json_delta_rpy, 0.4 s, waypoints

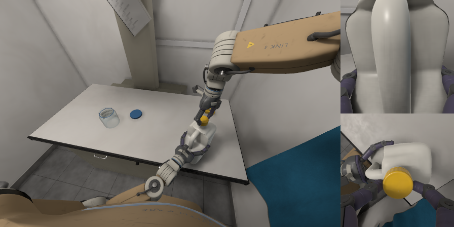R 443 -67 1084, 0 -1 -100, 75 -66 0, 39, tips 0 -27 145, 0 29 146. L 431 -59 938, 86 -49 -9, -50 -87 1, 113, tips 0 68 146, 0 -61 148. Camera 94 16 1473, 67 13 -73, 19 -98 0

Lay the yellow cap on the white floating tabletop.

{"right": {"position": {"x": 0.3, "y": 0.4, "z": 14.5}, "rotation": {"roll": 0.1, "pitch": -0.1, "yaw": -0.4}, "grip": 0.19, "thumb": {"thumb_x": 0.0, "thumb_y": 34.0, "thumb_z": -15.5}, "index": {"index_x": 0.0, "index_y": -49.2, "index_z": -26.0}}, "left": {"position": {"x": 0.3, "y": -0.2, "z": 0.5}, "rotation": {"roll": 0.5, "pitch": -0.3, "yaw": 0.0}, "grip": 0.77, "thumb": {"thumb_x": 0.0, "thumb_y": -29.1, "thumb_z": 5.0}, "index": {"index_x": 0.0, "index_y": 67.0, "index_z": -11.1}}}
